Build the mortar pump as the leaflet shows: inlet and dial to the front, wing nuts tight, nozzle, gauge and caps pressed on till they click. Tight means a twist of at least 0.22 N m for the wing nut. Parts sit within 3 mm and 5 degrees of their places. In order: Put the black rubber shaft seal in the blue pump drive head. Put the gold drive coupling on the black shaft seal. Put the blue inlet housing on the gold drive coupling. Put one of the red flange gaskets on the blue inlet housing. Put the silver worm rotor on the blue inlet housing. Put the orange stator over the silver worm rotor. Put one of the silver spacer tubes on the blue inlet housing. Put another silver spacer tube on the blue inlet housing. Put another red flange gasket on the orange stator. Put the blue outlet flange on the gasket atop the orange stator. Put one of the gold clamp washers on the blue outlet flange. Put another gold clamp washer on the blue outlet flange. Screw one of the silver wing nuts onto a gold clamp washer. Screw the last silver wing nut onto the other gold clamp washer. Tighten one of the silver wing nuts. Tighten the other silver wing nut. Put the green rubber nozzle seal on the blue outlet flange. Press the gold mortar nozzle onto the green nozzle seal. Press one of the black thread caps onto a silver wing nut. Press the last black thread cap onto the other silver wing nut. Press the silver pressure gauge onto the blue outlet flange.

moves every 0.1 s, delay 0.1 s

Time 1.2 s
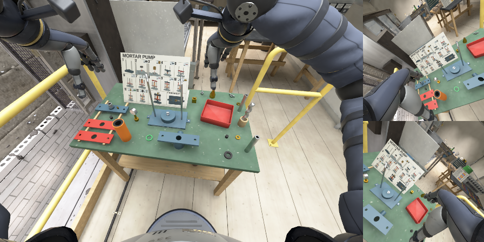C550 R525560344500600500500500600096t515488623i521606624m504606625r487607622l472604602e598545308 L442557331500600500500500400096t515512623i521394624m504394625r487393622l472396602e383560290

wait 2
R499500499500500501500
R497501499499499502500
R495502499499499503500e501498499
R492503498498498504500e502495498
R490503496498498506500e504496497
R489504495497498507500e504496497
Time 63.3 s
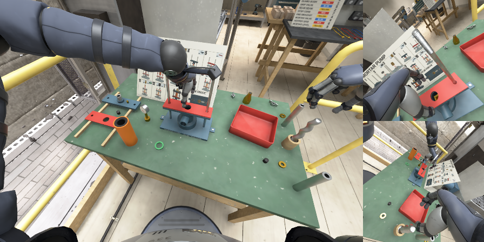C550 R605571321500600500410500544040t515519624i524574625m507574625r490540566l479539560e641554242 L508589352499600502468502405068t515496625i524413626m506413626r490460559l478460554e424517307

R510508503 L491459500499503500500r500500502l501500504e489488488
R503502501500498500500 L490460501500504500500r500500502e488490489
L484459502500505500500r500500502e483493488
L476458502500508500500r500500502l500500501e477497486
L465460503500512500500r500500502e469504485
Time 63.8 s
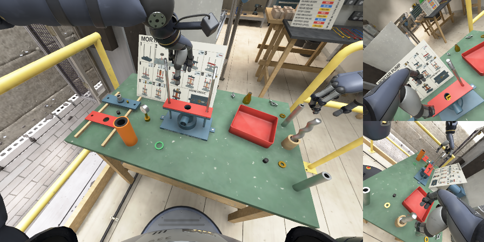C550 R613578322500600500405500531040t515519624i523574625m507574625r490540566l479539560e641554244 L504565352499600502462501407068t515495625i524412626m506412626r490460564l479461559e417511300

L455464505499515500500e464510485
L448472506499517500500e463516486
L445480507500519500500e464521487
L442491507500520500500e467524488
L440499506499520501500e471525488
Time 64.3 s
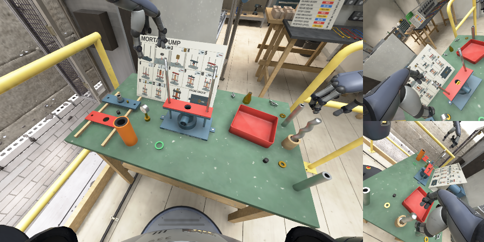C550 R613578322500600500405500531040t515519624i523574625m507574625r490540566l479539560e641554244 L478545355500600501436501423068t515495625i524412626m506412626r490460566l479461560e398517292

L440503506499521501500e477525491
L441504507500521500500e483521493
L444504507500519500500e489516497
L449503506500518501500e494511499
R500500500 L462503504500514501500
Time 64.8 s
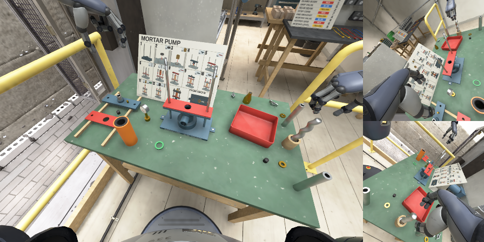C550 R613578322500600500405500531040t515519624i523574625m507574625r490540566l479539560e641554244 L448546358501600500414501449068t515495625i524412626m506412626r490460566l479461560e386529287

L475502502500509501500
L488501501
hold
hold
hold
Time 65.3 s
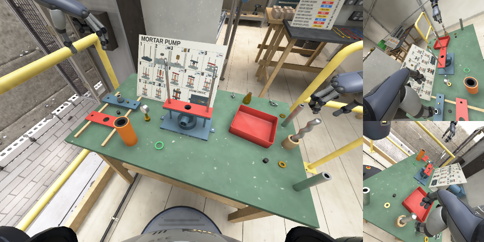C550 R613578322500600500405500531040t515519624i523574625m507574625r490540566l479539560e641554244 L433547360500600500406500466068t515495625i524412626m506412626r490460566l479461560e385532288

R501511498
R502523495500501500500
R502527496
R501526498 L500499500500501500500
R500521500
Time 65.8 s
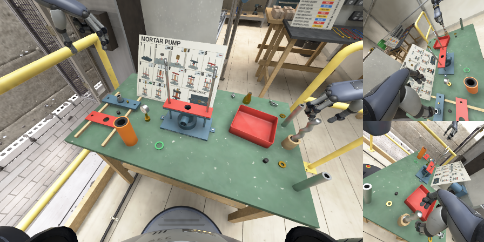C550 R613586321500600500405500532040t515519624i523574625m507574625r490540566l479539560e641554241 L433547360500600500406500465068t515495625i524412626m506412626r490460566l479461560e385532288

R500514500
R500506500
hold
R500500500
hold
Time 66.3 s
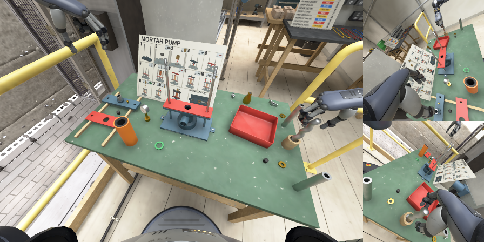C550 R613593321500600500405500532040t515519624i523574625m507574625r490540566l479539560e641555240 L433547360500600500406500466068t515495625i524412626m506412626r490460566l479461560e386532288

Rt500504500i500496500m500496500
Rt500505500i500495500m500495500
Rt500505500i500495500m500495500
Rt500504500i500495500m500495500
Rt500504500i500495500m500495500
Rt500504500i500495500m500495500
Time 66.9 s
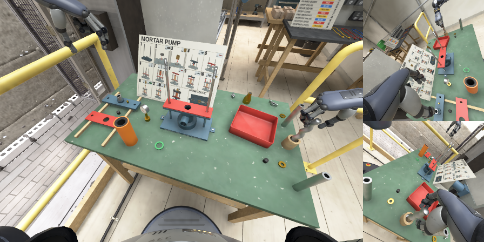C550 R613593321500600500405500532027t515525624i523567625m506568625r490540566l479539560e641555240 L433547360500600500406500466068t515495625i524412626m506412626r490460566l479461560e386532288

Rt500504500i500495500m500495500
Rt500504500i500495500m500495500
Rt500499500i500494500m499500500
Rt500508498i500497499m500497499r500500499l500500499
Rt501517495i499494497m500493497r500500497l501500497
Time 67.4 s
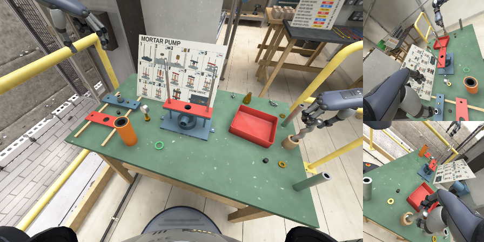C550 R613592321500600500405500532021t515527625i524561626m506563626r490540566l479539560e641555240 L433547360500600500406500466068t515495625i524412626m506412626r490460566l479461560e386532288

hold
Rr500500497l501501497
R500498499i498492498m499492497r500500497l501500497
R500490499r500500497l500500498
R500479500t501515496r500500497l500500498
